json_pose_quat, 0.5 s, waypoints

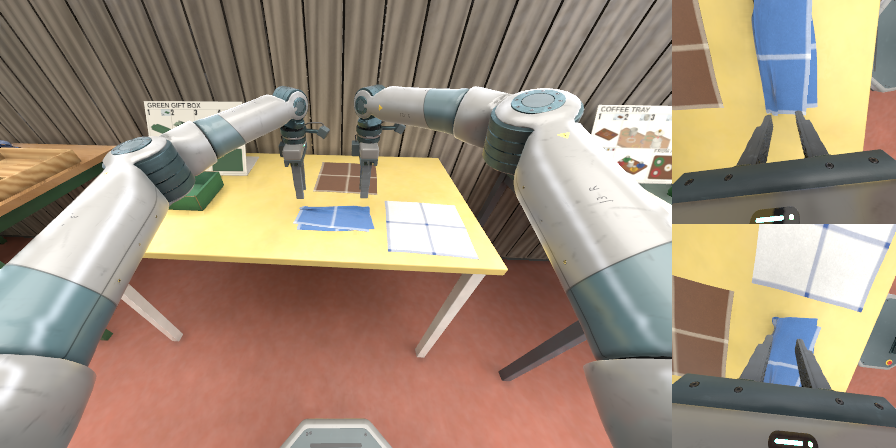R 761 -92 103, 0 0 -100, -100 2 0, 40. L 762 113 100, 1 0 -100, -100 2 -1, 40. Base. Head 0 41. Camera 141 -1 507, 75 0 -66, 0 -100 0
{"right": {"position": [0.761, -0.092, 0.103], "rotation": [0.002, 0.699, -0.715, 0.002], "gripper": 0.040}, "left": {"position": [0.762, 0.113, 0.100], "rotation": [0.001, -0.699, 0.715, -0.002], "gripper": 0.040}, "base": [0.000, 0.000, 0.000], "head": [-0.002, 0.722]}

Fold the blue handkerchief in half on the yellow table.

{"left": {"position": [0.735, 0.140, 0.067], "rotation": [-0.001, -0.699, 0.715, 0.000], "gripper": 0.007}, "head": [-0.005, 0.722]}
